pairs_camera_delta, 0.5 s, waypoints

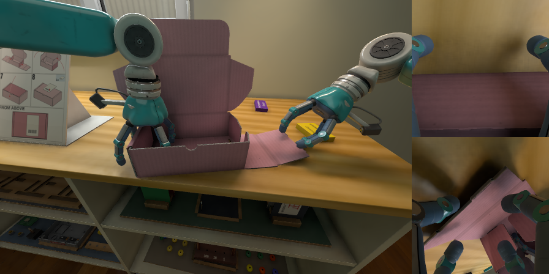R 209 -4 367, -65 69 32, -75 -52 -40, 55, tips 0 -34 123, 35 0 123, 0 34 123, -34 0 123. L -132 27 355, -12 86 50, -76 -40 51, 117, tips 0 61 123, 62 0 123, 0 -69 123, -65 0 123. Base. Head 0 31. Camera 225, 0 -86 -51

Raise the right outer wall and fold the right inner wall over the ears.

R: position x=-49 y=-43 z=-28 grip=+1 thumb thumb_x=+0 thumb_y=+1 thumb_z=+0 index index_x=+0 index_y=+0 index_z=+0 middle middle_x=+0 middle_y=+0 middle_z=+0 ring ring_x=+0 ring_y=+0 ring_z=+0 | L: position x=-7 y=+16 z=+10 rotation rx=+0.0 ry=-2.0 rz=+3.6 grip=-15 thumb thumb_x=+0 thumb_y=+0 thumb_z=+0 index index_x=+0 index_y=+0 index_z=+0 middle middle_x=+0 middle_y=+40 middle_z=+3 ring ring_x=+4 ring_y=+0 ring_z=+1 | base forward=+0 left=+0 turn_left=+0.0 | head pan=+0.1 tilt=-0.1
